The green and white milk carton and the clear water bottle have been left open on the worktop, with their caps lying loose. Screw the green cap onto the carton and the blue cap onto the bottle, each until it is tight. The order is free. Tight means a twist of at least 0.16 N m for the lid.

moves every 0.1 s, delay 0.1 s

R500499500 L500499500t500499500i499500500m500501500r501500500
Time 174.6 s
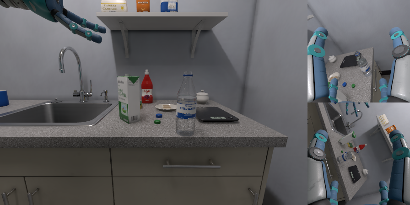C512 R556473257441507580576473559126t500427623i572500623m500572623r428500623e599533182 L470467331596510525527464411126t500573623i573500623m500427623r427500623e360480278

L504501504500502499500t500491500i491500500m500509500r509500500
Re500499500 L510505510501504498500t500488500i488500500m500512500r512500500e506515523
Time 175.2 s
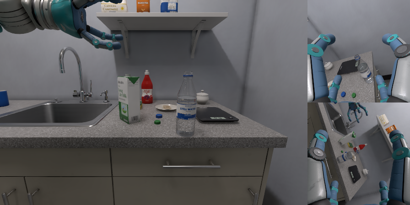C512 R556473257441507580576473559126t500427623i572500623m500572623r428500623e599533182 L479473340599504513514464408103t500559624i558500624m500442624r442500624e366489293

L534517539497508498500t500495500i489500500m500511500r511500500e533511549
L534518540495507501500t500494500i489500500m500511500r511500500
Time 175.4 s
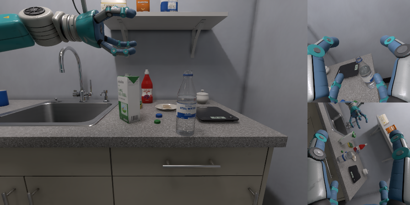C512 R556473257441507580576473559126t500427623i572500623m500572623r428500623e599533182 L486477348600502506507462408093t500555624i551500623m500449623r449500623e372494305

R499499499 L534519541493505504500t500492500i489500500m500511500r511500500
L534519540491503506500t500492500i488500500m500512500r512500500
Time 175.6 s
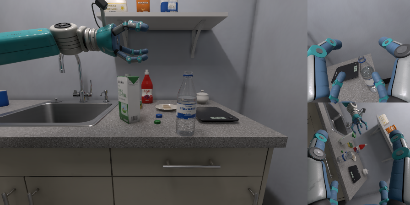C512 R556473257441507580576473559126t500427623i572500623m500572623r428500623e599533182 L494481357600504501503459409083t500552624i545500624m500455624r455500624e380495315

L534520538488501509500t500491500i488500500m500512500r512500500
L532522538486498512500t500492500i488500500m500512500r512500500e537485532
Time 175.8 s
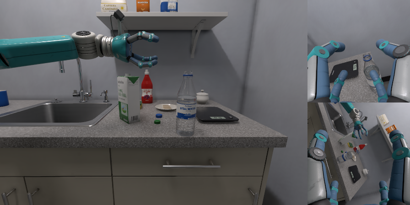C512 R556473257441507580576473559126t500427623i572500623m500572623r428500623e599533182 L502486366600509498503452412072t500547624i539500624m500461624r461500624e388493324

L530525537483495516500t500489500i494500500m500506500r506500500e538492528
L529529535479491520500t500488500i495500500m500505500r505500500e541495526
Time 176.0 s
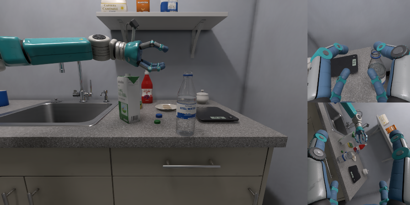C512 R556473257441507580576473559126t500427623i572500623m500572623r428500623e599532182 L508491374598519499510444418060t500542624i532500624m500468624r468500624e396490331

L525534533476487525500t500493499i498500499m500502499r502500499e542488524
L518538529474483529500t500493498i486500496m500513496r513500496e540482520
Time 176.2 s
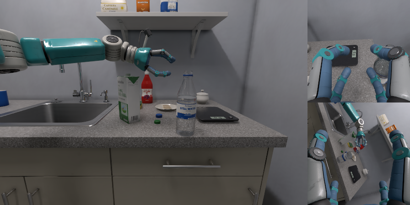C512 R556473257441507580576473559126t500427623i572500623m500572623r428500623e599533182 L515498382594535501525434430051t500534624i530500624m500470624r470500624e405489336

L509539523474479531500t500497500i499500500m500501500r501500500
L500536516475476531500t500494499i492500498m500508498r508500498
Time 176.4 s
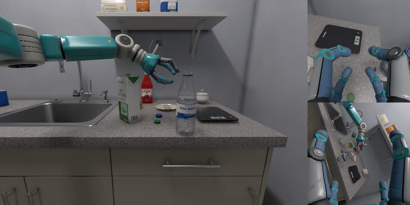C512 R556473257441507580576473559126t500427623i572500623m500572623r428500623e599533182 L517508388583555504549430448042t500531622i524500622m500475622r475500622e414486341

L493533510477473530500t500486495i485500493m500516493r516500493
L488529505479470529500t500499500i504500501m500496501r496500501
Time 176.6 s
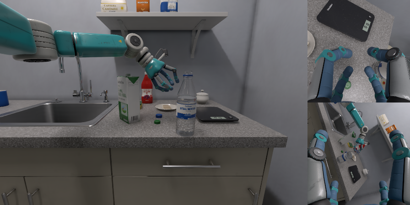C512 R556473257441507580576473559126t500427623i572500623m500572623r428500623e599533182 L516516391567574506573437472038t500528622i523500622m500477622r477500622e421482344

L485524499480468528500
L484520494482465527500t500507503
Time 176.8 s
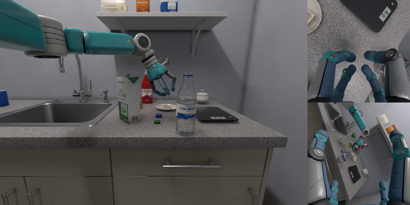C512 R556473257441507580576473559126t500427623i572500623m500572623r428500623e599533182 L513523392547588507588453499029t500523621i519500620m500481620r481500620e428479345

L484516490485465525500
L485512488489466522500
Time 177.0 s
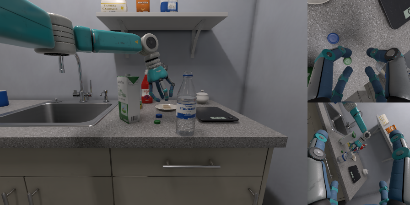C512 R556473257441507580576473559126t500427623i572500623m500572623r428500623e599533182 L509527391527596505592472528042t500528623i527500623m500473623r473500623e434478346

L488508488492469518500
L492505490495477513500
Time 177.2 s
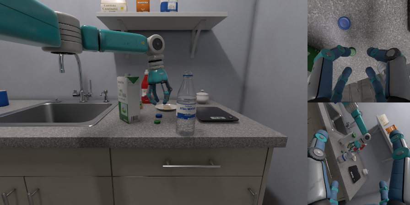C512 R556473257441507580576473559126t500427623i572500623m500572623r428500623e599533182 L506530388511599503585489552043t500528623i528500623m500472623r472500623e438477347

L495502493497486508500
L498500496499494504500
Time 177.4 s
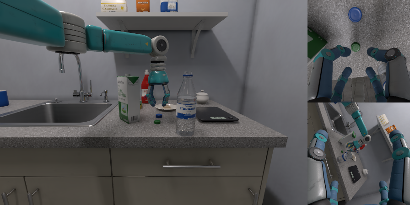C512 R556473257441507580576473559126t500427623i572500623m500572623r428500623e599533182 L504531386502600501577498564043t500529623i528500623m500472623r472500623e441476347

hold
L500499499500500500500
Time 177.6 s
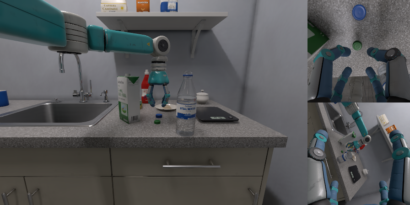C512 R556473257441507580576473559126t500427623i572500623m500572623r428500623e599533182 L504531386500600500575500567043t500529623i528500623m500472623r472500623e442476347

hold
L499503500
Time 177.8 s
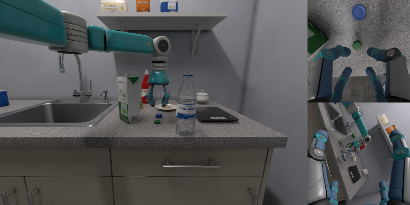C512 R556473257441507580576473559126t500427623i572500623m500572623r428500623e599533182 L504531386500600500575500567043t500529623i528500623m500472623r472500623e443476347

L498511499
L497520499t500498499i497500499m500503499r503500499
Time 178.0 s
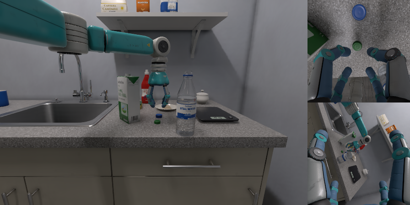C512 R556473257441507580576473559126t500427623i572500623m500572623r428500623e599533182 L504533386500600500575500567043t500529623i528500623m500472623r472500623e443477347

L497529499t500492497i488500496m500512496r512500496
L498531499t500497500i496500499m500504499r504500499
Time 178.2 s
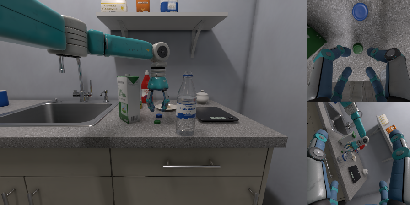C512 R556473257441507580576473559126t500427623i572500623m500572623r428500623e599533182 L503538386500600500575500567041t500528623i527500623m500473623r473500623e442479347

L499526499t500491497i487500495m500513495r513500495
L499518499t500503502i505500502m500495502r495500502
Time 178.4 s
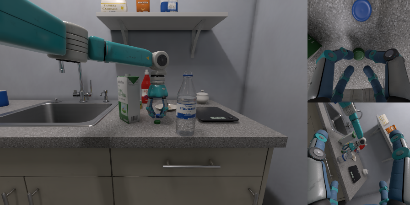C512 R556473257441507580576473559126t500427623i572500623m500572623r428500623e599533182 L503545386500600500575500567032t500524622i521500621m500479621r479500621e442482347

L499512499
L500506499
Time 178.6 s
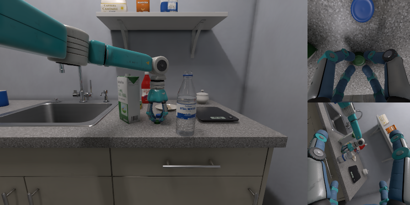C512 R556473257441507580576473559126t500427623i572500623m500572623r428500623e599533182 L503549386500600500575500566029t500523622i520500621m500480621r480500621e442484347

L500502499
hold
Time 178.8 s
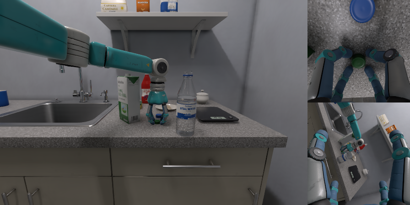C512 R556473257441507580576473559126t500427623i572500623m500572623r428500623e599533182 L503550386500600500575500566037t500526623i525500623m500475623r475500623e443485347

Lt500497500i498500500m500502500r502500500
L499499500t500488500i489500500m500511500r511500500
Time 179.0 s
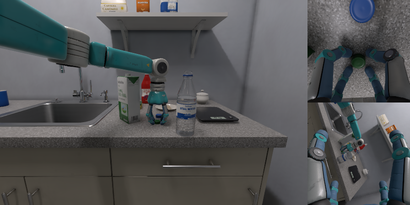C512 R556473257441507580576473559126t500427623i572500623m500572623r428500623e599533182 L503550386500600500575500567038t500526623i525500623m500475623r474500623e443485347

hold
Lt500494500i494500500m500506500r506500500
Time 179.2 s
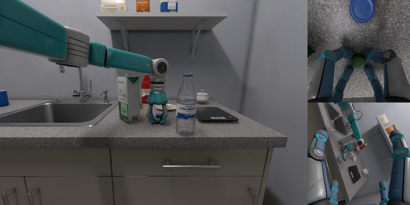C512 R556473257441507580576473559126t500427623i572500623m500572623r428500623e599533182 L503550386500600500575500566028t500520623i521500623m500479623r479500623e443485347

Lt500490494i485500492m500515492r514500492
Lt500480486i471500480m500529480r528500480
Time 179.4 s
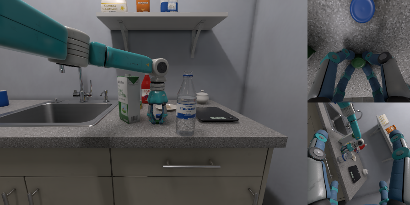C512 R556473257441507580576473559126t500427623i572500623m500572623r428500623e599533182 L503550386500600500575500566024t500518624i519500624m500481624r481500624e443485347

Lt500473480i463500469m500538469r537500470
Lr535500472
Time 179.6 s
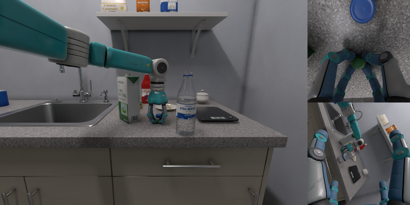C512 R556473257441507580576473559126t500427623i572500623m500572623r428500623e599533182 L503550386500600500575500566021t500516622i517500622m500482622r483500622e443485347

Li465500471m500536471
Li465500472
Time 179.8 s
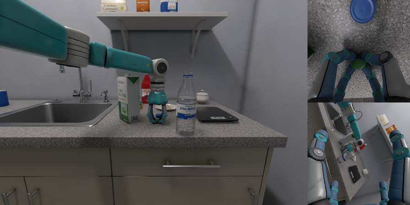C512 R556473257441507580576473559126t500427623i572500623m500572623r428500623e599533182 L503550386500600500575500566020t500516622i517500622m500483622r483500621e443485347

hold
hold
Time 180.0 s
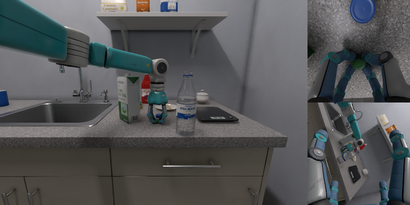C512 R556473257441507580576473559126t500427623i572500623m500572623r428500623e599533182 L503550386500600500575500566020t500516622i516500622m500482622r483500621e443485347

hold
L499498499
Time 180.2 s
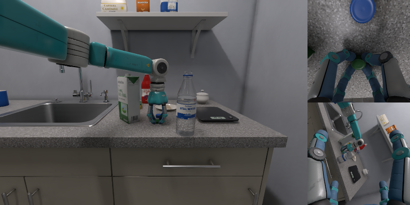C512 R556473257441507580576473559126t500427623i572500623m500572623r428500623e599533182 L503550386500600500575500566020t500516622i516500622m500482622r483500621e443485347

L499497499
hold
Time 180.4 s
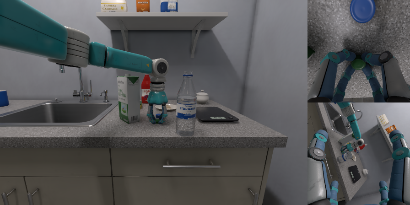C512 R556473257441507580576473559126t500427623i572500623m500572623r428500623e599533182 L503550386500600500575500566020t500516622i516500622m500482622r483500621e443485347

hold
hold
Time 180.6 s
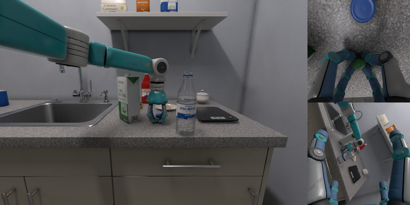C512 R556473257441507580576473559126t500427623i572500623m500572623r428500623e599533182 L503550386500600500575500566020t500516622i516500622m500482622r483500621e443485347

L499488499
L499476499500499500500
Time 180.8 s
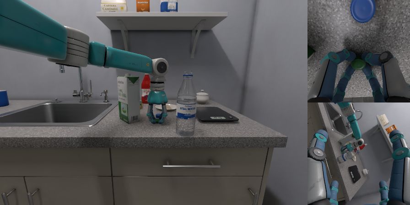C512 R556473257441507580576473559126t500427623i572500623m500572623r428500623e599533182 L503550386500600500575500566020t500516622i516500622m500482622r483500621e442485347

L499462500500493500500
L500452500500484500500
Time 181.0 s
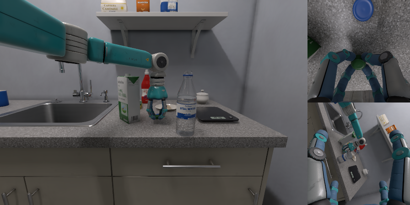C512 R556473257441507580576473559126t500427623i572500623m500572623r428500623e599533182 L503543385500600500573500568020t500516622i516500622m500482622r483500621e442483347

L499451500500468500500
L498456499499455500500
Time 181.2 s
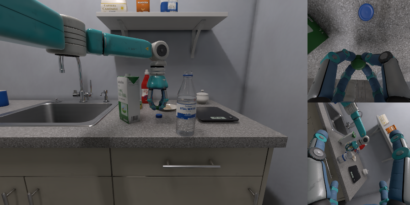C512 R556473257441507580576473559126t500427623i572500623m500572623r428500623e599533182 L503533386500600500562500579020t500516622i516500622m500482622r483500621e441478347

L496460500499449500500
L495462501500448500500
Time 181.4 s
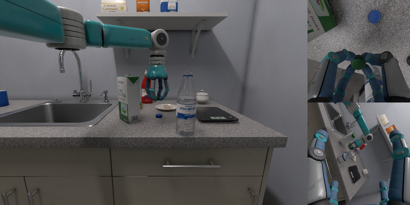C512 R556473257441507580576473559126t500427623i572500623m500572623r428500623e599533182 L502524386500600500530500596020t500516622i516500622m500482622r483500621e441474347

L494462502500448500500
L492462502500447500500
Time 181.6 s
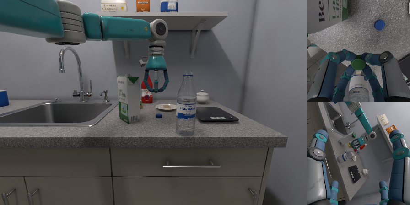C512 R556473257441507580576473559126t500427623i572500623m500572623r428500623e599533182 L501516386500600500491500600020t500516622i516500622m500482622r483500621e441471346

L488463503500447500500
L485463504500448500500
